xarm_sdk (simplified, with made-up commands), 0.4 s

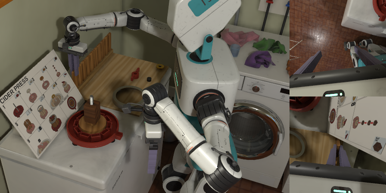R 593 -319 138, 0 0 -100, 92 -39 0, 11. L 270 340 259, 0 0 -100, 0 -100 0, 128. Base. Camera 377 1271 1243, -6 -78 -62, -100 5 5
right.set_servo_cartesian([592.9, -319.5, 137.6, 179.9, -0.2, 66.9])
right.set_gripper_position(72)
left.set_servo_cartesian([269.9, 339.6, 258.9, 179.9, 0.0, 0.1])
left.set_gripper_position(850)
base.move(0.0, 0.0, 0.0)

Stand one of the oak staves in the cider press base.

right.set_servo_cartesian([592.8, -319.2, 168.6, 179.9, -0.3, 66.9])
right.set_gripper_position(0)
